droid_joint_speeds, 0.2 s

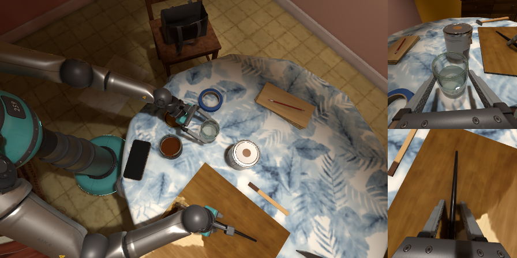R joints 4 51 5 79 -149 74 48, 373 -563 780, 23 -36 -91, -84 -54 0, 40. L joints 52 -17 -63 31 -107 22 -38, 534 -265 818, 44 -73 -52, -86 -51 0, 80. Torso joints 238. Camera 341 -410 1563, 19 24 -95, 84 -54 3

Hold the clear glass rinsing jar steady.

[0.00, 0.00, 0.00, 0.00, 0.00, 0.00, 0.00, 1.00, 0.00, 0.00, 0.00, 0.01, 0.00, 0.00, 0.01, 0.48, 0.000]
